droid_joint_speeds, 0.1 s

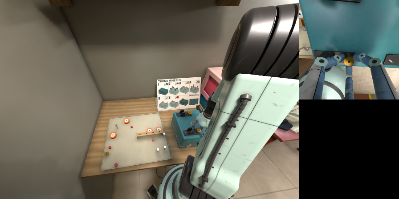R joints 67 6 139 12 32 70, 106 -283 184, -1 0 -100, -84 -54 1, 25, tips 0 -21 146, 17 10 147, -18 10 147. Torso joints 282. Base. Camera 38 160 757, 58 -44 -69, -60 -80 0

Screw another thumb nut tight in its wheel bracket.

[-0.01, 0.05, -0.01, 0.01, -0.05, -0.01, 0.94, 0.000, 0.055, -0.019, -0.025, -0.018, -0.029, 0.032, -0.013, -0.028, 0.000, 0.000, 0.000, 0.00]
